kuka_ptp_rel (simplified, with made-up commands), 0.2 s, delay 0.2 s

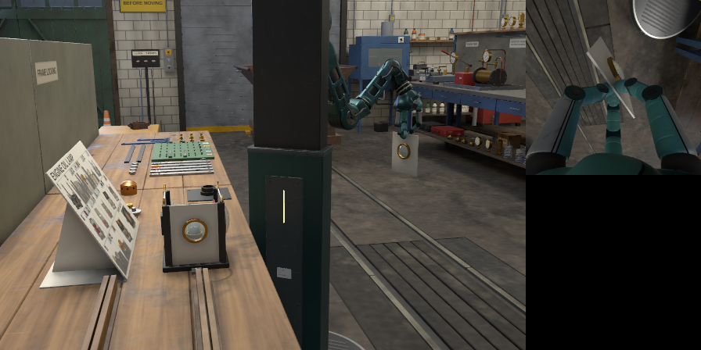R joints 35 20 112 -36 -107 -136, 372 -279 207, 0 0 -100, 13 99 0, 0, tips 0 -6 150, 9 5 151, -5 3 151. Torso joints 786. Base. Camera -1583 -499 517, 90 36 -23, 37 -93 -1

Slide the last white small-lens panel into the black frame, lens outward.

GRIP(35.8)
SET_middle({middle_x -1.9, middle_y 1.0, middle_z 0.4})
